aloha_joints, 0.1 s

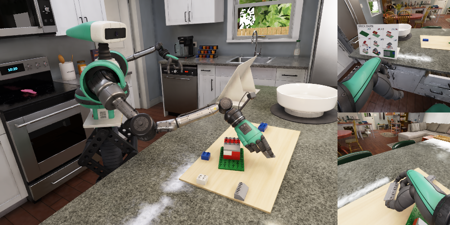R joints 44 43 -17 71 6 -73 103, 637 -546 998, 59 -1 -81, -2 -100 0, 37, tips 15 11 124, 13 83 125, 7 44 65, -10 40 58, -21 40 53. L joints -29 82 48 109 112 -65 13, 434 340 1141, -7 -51 -86, -99 16 -2, 51, tips 15 -2 124, 15 -92 125, 6 -43 74, -10 -40 66, -21 -39 60. Torso joints 312. Base. Camera 212 -1261 1468, 9 93 -36, 99 -12 -7
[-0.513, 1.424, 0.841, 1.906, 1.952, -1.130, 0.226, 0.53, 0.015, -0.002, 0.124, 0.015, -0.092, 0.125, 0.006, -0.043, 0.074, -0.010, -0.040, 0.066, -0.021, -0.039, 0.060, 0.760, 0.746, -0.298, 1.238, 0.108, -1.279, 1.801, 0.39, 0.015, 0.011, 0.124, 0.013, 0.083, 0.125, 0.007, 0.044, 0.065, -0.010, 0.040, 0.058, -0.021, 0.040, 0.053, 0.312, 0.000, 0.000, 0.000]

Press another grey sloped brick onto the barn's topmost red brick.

[-0.512, 1.425, 0.841, 1.906, 1.953, -1.130, 0.226, 0.53, 0.015, -0.002, 0.124, 0.015, -0.091, 0.125, 0.006, -0.044, 0.073, -0.010, -0.040, 0.067, -0.021, -0.039, 0.060, 0.662, 0.832, -0.235, 1.390, 0.263, -1.242, 1.661, 0.23, 0.018, 0.055, 0.111, 0.021, 0.036, 0.109, 0.007, 0.044, 0.063, -0.010, 0.041, 0.057, -0.021, 0.041, 0.051, 0.312, 0.000, 0.000, 0.001]
